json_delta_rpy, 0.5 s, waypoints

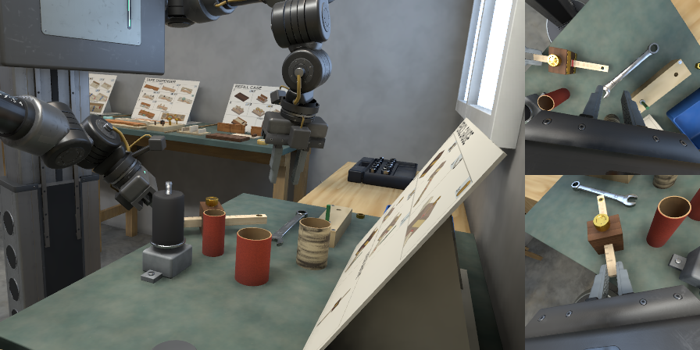R 367 25 31, 39 59 -71, 83 -55 1, 15. L 514 170 125, -22 9 -97, 61 79 -6, 33. Camera 967 -461 306, -61 76 -23, 77 64 6

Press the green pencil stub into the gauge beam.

{"right": {"position": {"x": 0.1, "y": 0.1, "z": -0.1}, "rotation": {"roll": 0.0, "pitch": -0.1, "yaw": 0.0}, "grip": 0.00}, "left": {"position": {"x": 48.5, "y": 36.9, "z": -11.2}, "rotation": {"roll": 5.1, "pitch": 1.7, "yaw": 41.2}}}
